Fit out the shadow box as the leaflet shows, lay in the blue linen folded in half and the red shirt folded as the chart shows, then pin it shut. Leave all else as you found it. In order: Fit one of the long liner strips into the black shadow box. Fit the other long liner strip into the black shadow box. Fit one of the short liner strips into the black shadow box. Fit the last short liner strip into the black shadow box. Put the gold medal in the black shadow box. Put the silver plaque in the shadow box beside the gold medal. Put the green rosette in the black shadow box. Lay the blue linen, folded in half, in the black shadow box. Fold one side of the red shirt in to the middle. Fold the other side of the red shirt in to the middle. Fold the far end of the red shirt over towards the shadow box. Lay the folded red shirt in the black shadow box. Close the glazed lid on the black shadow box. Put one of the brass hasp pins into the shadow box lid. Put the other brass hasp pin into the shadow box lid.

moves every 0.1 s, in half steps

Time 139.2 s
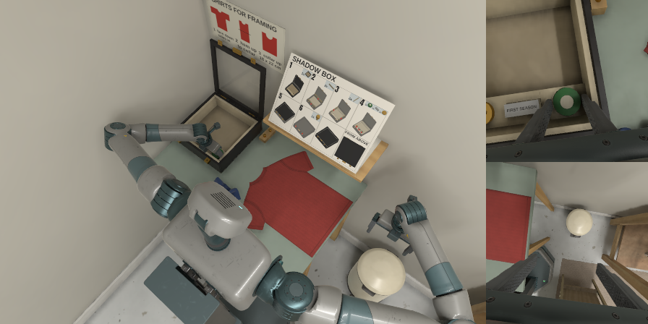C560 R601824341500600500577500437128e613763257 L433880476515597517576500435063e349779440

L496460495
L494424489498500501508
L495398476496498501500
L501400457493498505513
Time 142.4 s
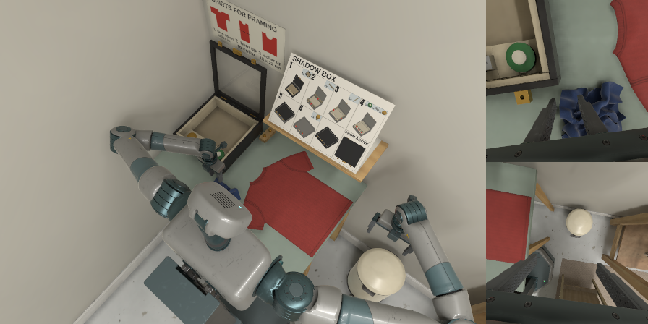C560 R601824341500600500577500437128e613763257 L433878442500600500577500436046e352786440

L499498498
hold
L499502498
L499506498
L499510498
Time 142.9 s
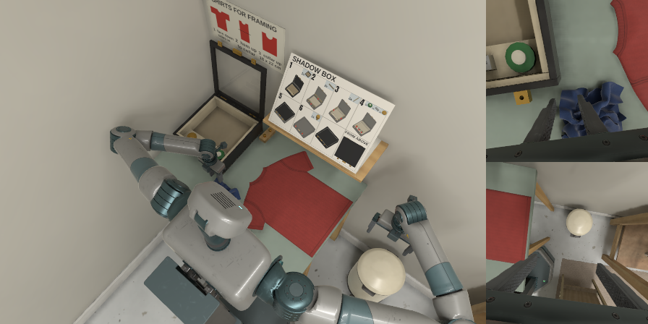C560 R601824341500600500577500437128e613763257 L433879442500600500577500436046e352786440

L499510498e510504505
L499510498
L500508500
L497510499
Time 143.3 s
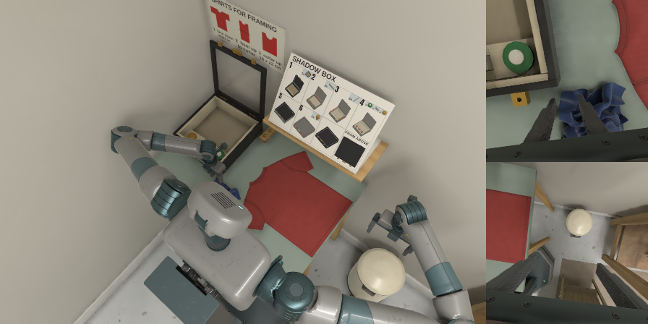C560 R601824341500600500577500437128e613763257 L433881442500600500577500436046e352786441

L497510499
L499510498
L499510498
L499510498
